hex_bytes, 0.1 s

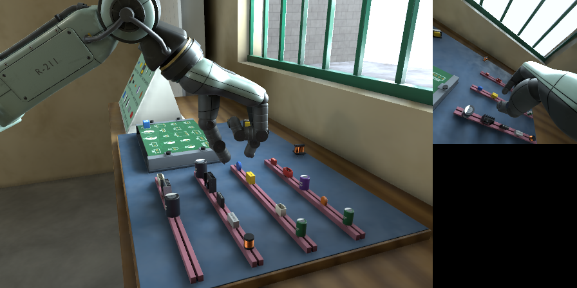R 31 197 495, 10 99 5, 97 -10 22, 11, tips 19 35 148, 21 78 150, 8 53 90, -13 48 80. Base. Camera 291, -1 35 94, 100 2 0

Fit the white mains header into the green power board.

6EE87B8158177ED807E77800800800800800800800800800800800800800800800
